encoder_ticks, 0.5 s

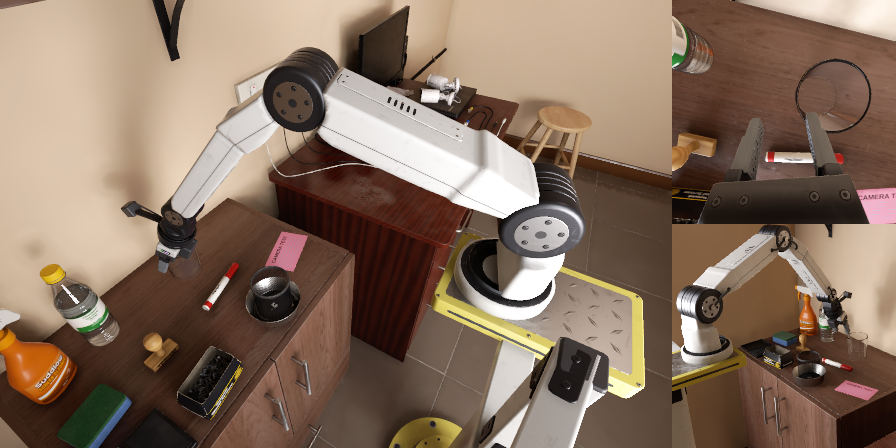R joints -15 63 76 -1 12 -5, 720 162 117, 47 12 -88, 34 -94 5, 42. Camera 152 409 701, 37 -62 -69, -86 -51 0
1879,2770,2914,2040,2180,1992,42

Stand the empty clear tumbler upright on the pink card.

1897,2884,2771,2046,2209,1982,42
